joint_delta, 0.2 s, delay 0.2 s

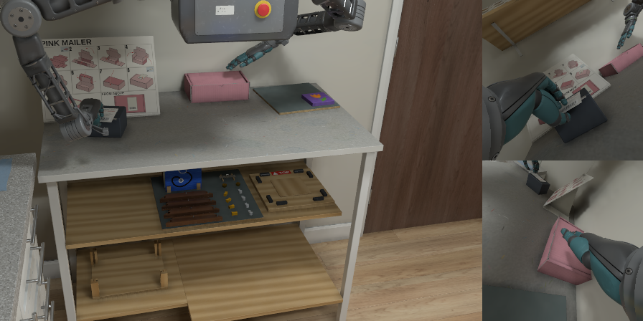R joints 45 49 -66 78 104 -53 -72, 528 -238 1000, 1 5 -100, 19 98 5, 30, tips 56 104 74, 27 144 97, 4 154 102, -17 145 97. L joints -26 79 -62 102 -106 -74 159, 229 389 980, 68 -19 -71, -68 19 -71, 17, tips 15 -31 124, 21 -63 125, 4 -63 126, -13 -64 122. Torso joints 754. Base. Camera -1503 398 1732, 85 -25 -47, -26 -96 4

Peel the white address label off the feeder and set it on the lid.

R500500500500500500500501i500500500m500500500r500500500 L500500500500500500500483t500493500i500508500m500509500r500509500 B500500500
